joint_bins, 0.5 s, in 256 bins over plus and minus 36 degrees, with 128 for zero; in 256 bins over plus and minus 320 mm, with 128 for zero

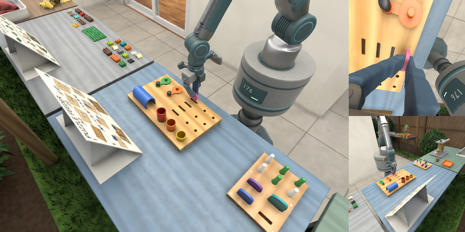R joints 20 32 123 0 28 -109, 439 -145 78, -5 2 -100, -100 2 5, 7. Torso joints 162. Base. Camera 948 294 729, -42 -47 -78, -76 65 1

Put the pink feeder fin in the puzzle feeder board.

127 128 128 128 127 129 12 128 128 128 128
